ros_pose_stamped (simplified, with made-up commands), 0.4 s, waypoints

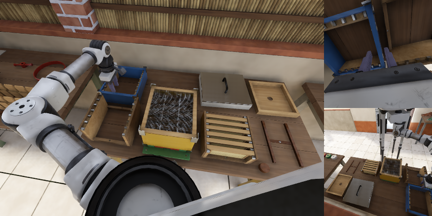R 833 88 142, 0 0 -100, -91 41 0, 36. Base. Head -15 54. Camera 240 -19 709, 56 -15 -81, -26 -97 0
pose: {position: {x: 0.8327, y: 0.0883, z: 0.1416}, orientation: {x: -0.542, y: 0.840, z: -0.002, w: 0.001}}
gripper: {position: 0.0356}
base: {forward: 0.0000, left: 0.0000, turn_left: 0.000}
head: {pan: -0.259, tilt: 0.951}

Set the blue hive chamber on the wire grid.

pose: {position: {x: 0.8338, y: 0.0867, z: 0.0503}, orientation: {x: -0.542, y: 0.840, z: -0.002, w: 0.001}}
